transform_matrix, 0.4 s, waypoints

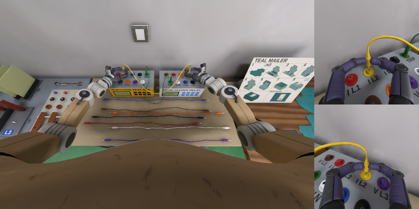R 604 -213 151, 85 39 -35, 42 -91 0, 6, tips 0 -12 129, 0 11 130. L 605 224 155, 88 -41 -24, -42 -91 -1, 6, tips 0 15 131, 0 -7 132. Base. Head 0 63. Camera 77 0 671, 45 0 -89, 0 -100 0
right matrix: 0.316 0.417 0.852 0.604 0.141 -0.909 0.393 -0.213 0.938 -0.004 -0.346 0.151; gripper: 0.006; thumb: 0.000 -0.012 0.129; index: 0.000 0.011 0.130
left matrix: 0.213 -0.419 0.883 0.605 -0.105 -0.908 -0.405 0.224 0.971 -0.007 -0.237 0.155; gripper: 0.006; thumb: 0.000 0.015 0.131; index: 0.000 -0.007 0.132
base: 0.000 0.000 0.000
head: 0.000 1.099

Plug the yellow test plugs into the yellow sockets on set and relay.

right matrix: 0.313 0.420 0.852 0.604 0.149 -0.908 0.393 -0.213 0.938 0.004 -0.347 0.148; gripper: 0.000; thumb: 0.000 0.007 0.115; index: 0.000 -0.018 0.105
left matrix: 0.215 -0.423 0.880 0.605 -0.112 -0.906 -0.408 0.224 0.970 -0.011 -0.242 0.149; gripper: 0.000; thumb: 0.000 -0.007 0.114; index: 0.000 0.025 0.102
head: -0.003 1.097
